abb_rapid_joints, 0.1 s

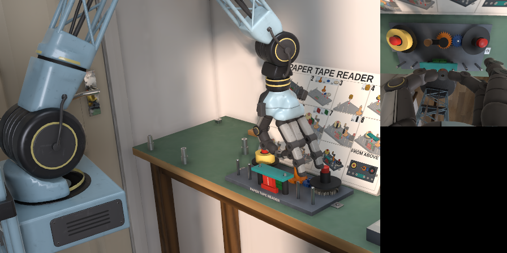R joints -8 27 -10 117 10 37 74, 633 2 106, 0 3 -100, 12 -99 -3, 20, tips 0 -24 158, 30 101 173, 0 19 160, -30 101 173. Torso joints 460. Base. Camera -125 -1006 621, 43 85 -32, 87 -48 -9
MoveAbsJ [-7.7,26.9,-9.9,116.7,10.0,37.0,73.7], vmax, fine, tool0;
g_MoveTo 19.8;
Set_thumb [0.0,-24.5,157.7];
Set_index [30.3,100.7,173.3];
Set_middle [0.0,18.6,159.8];
Set_ring [-30.3,100.6,173.3];
Set_torso [459.7];
Set_base [0.0,0.0,0.0];

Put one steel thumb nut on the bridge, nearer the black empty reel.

MoveAbsJ [-5.0,28.4,-9.9,118.1,10.4,34.5,70.7], vmax, fine, tool0;
g_MoveTo 5.0;
Set_thumb [0.0,-21.8,156.5];
Set_index [30.3,101.2,173.5];
Set_middle [0.0,13.6,157.7];
Set_ring [-30.3,100.2,173.5];
Set_base [-0.1,0.0,0.0];
